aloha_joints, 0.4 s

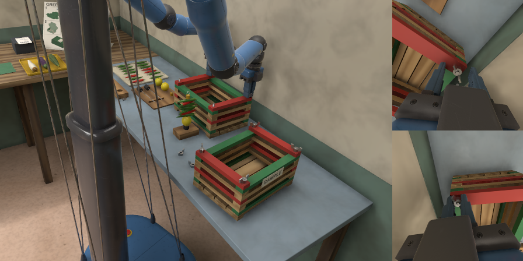R joints -11 28 65 0 -94 111, 593 -112 167, 0 0 -100, -99 17 0, 16. L joints -7 44 38 0 -82 107, 663 149 168, 0 0 -100, 98 19 0, 50. Torso joints 845. Base. Camera -612 -785 843, 66 52 -55, 65 -76 7
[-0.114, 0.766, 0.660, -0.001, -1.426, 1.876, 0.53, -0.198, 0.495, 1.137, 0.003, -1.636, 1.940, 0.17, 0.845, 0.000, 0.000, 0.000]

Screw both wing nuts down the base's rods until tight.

[-0.114, 0.769, 0.653, -0.002, -1.421, 1.598, 0.00, -0.199, 0.496, 1.135, 0.005, -1.632, 1.942, 0.00, 0.845, 0.000, 0.000, 0.000]
